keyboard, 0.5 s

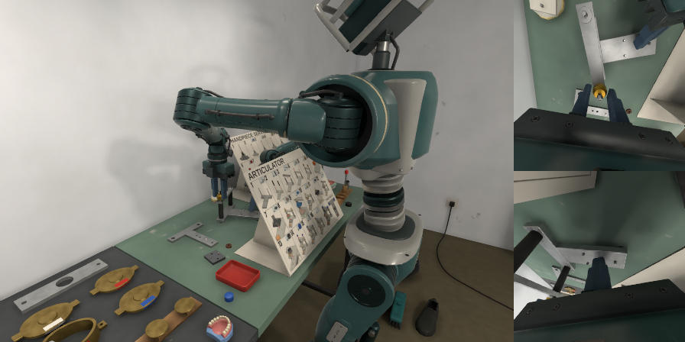R -25 478 973, -34 84 -42, 94 31 -14, 0. L -136 401 932, 0 100 0, 81 0 -58, 30. Base. Camera 510, 0 32 95, 100 1 0

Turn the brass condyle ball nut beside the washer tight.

L> f1 q56
